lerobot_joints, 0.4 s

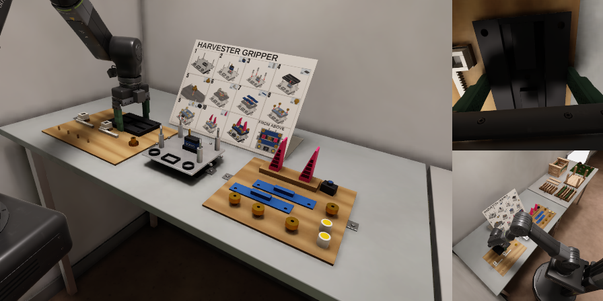R joints -12 57 76 0 47 -65, 625 53 14, 0 0 -100, 98 -22 0, 100. Torso joints 485. Base. Camera -116 -477 399, 85 24 -47, 31 -95 7
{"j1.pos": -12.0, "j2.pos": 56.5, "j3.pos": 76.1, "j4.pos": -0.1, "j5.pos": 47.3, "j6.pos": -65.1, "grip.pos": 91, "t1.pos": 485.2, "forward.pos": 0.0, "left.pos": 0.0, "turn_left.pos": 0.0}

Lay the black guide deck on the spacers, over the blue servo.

{"j1.pos": -12.0, "j2.pos": 55.6, "j3.pos": 76.1, "j4.pos": -0.1, "j5.pos": 48.3, "j6.pos": -65.1, "grip.pos": 81, "t1.pos": 485.3, "forward.pos": 0.1, "left.pos": 0.0, "turn_left.pos": 0.0}
